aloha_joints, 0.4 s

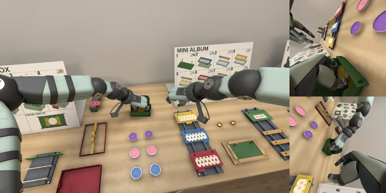R joints 152 39 36 124 22 -6 -78, 477 -127 127, 33 -12 -94, 41 91 3, 17, tips 12 19 105, 13 60 106, 5 36 62, -8 34 55. L joints 118 27 51 100 15 -15 -106, 525 16 30, 34 -6 -94, 7 100 -4, 20, tips 13 -16 104, 13 -61 106, 5 -37 56, -8 -35 50. Torso joints 591. Base. Head 0 46. Camera 135 0 525, 69 0 -72, 0 -100 0
[2.061, 0.467, 0.893, 1.748, 0.270, -0.257, -1.854, 0.25, 0.013, -0.016, 0.104, 0.013, -0.061, 0.106, 0.005, -0.037, 0.056, -0.008, -0.035, 0.050, 2.657, 0.675, 0.620, 2.167, 0.388, -0.105, -1.363, 0.21, 0.012, 0.019, 0.105, 0.013, 0.060, 0.106, 0.005, 0.036, 0.062, -0.008, 0.034, 0.055, 0.591, 0.000, 0.000, 0.000, 0.000, 0.801]

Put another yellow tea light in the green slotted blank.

[2.061, 0.467, 0.893, 1.749, 0.270, -0.256, -1.853, 0.23, 0.013, -0.016, 0.104, 0.013, -0.061, 0.106, 0.005, -0.037, 0.057, -0.008, -0.035, 0.050, 2.657, 0.675, 0.620, 2.167, 0.388, -0.105, -1.363, 0.21, 0.013, 0.019, 0.105, 0.013, 0.059, 0.106, 0.005, 0.036, 0.062, -0.008, 0.034, 0.056, 0.591, 0.000, 0.000, 0.000, 0.000, 0.802]
